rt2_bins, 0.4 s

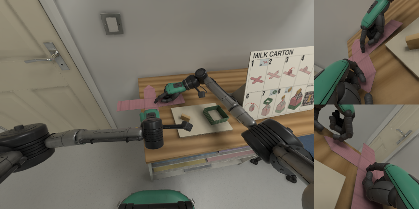R 569 -69 -12, 1 30 -96, -1 96 29, 0, tips 32 78 94, 29 112 120, 5 40 64, -10 38 59, -22 37 55. L 411 1 6, 14 2 -99, -99 -9 -14, 14, tips 17 -26 106, 17 -68 107, 6 -44 74, -10 -40 66, -21 -39 60. Base. Head -2 41. Camera 139 -3 450, 67 -2 -74, -3 -100 0

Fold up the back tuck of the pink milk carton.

0 129 128 127 128 128 128 255 128 128 128 127 127 129 128 128 128 128 128 128 128 128 128 128 129 122 128 128 128 217 128 128 128 128 128 128 128 128 128 128 128 128 128 128 128 128 128 128 128 128
